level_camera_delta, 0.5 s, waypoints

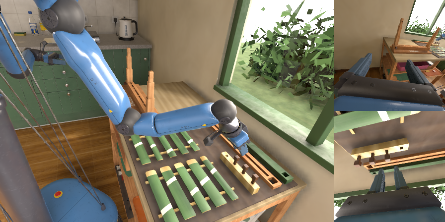R 308 468 539, 53 82 22, -39 0 92, 28. L -646 420 1277, 98 14 10, 11 0 -99, 94. Base. Camera 589, 4 52 86, 100 -7 0

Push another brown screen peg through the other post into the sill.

R501539501500500500500 L500500500 B500500500
